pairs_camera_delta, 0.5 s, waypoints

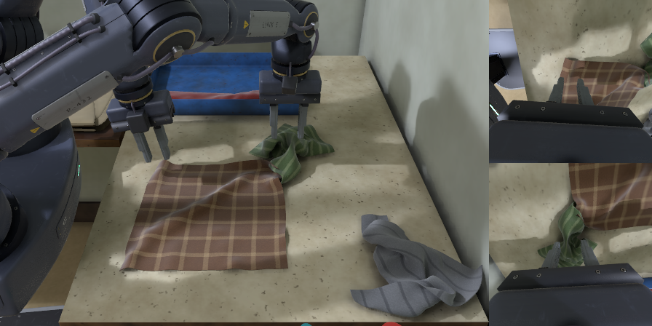R 84 -62 985, 1 81 59, -100 0 1, 40. L -169 -18 971, 19 79 58, 98 -15 -11, 26. Base. Camera 611, 0 -81 -59

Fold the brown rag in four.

R: position x=-14 y=+65 z=-134 rotation rx=-0.1 ry=-0.8 rz=+0.1 grip=+8 | L: position x=+97 y=-62 z=-3 rotation rx=-0.4 ry=-2.6 rz=+4.3 grip=+39
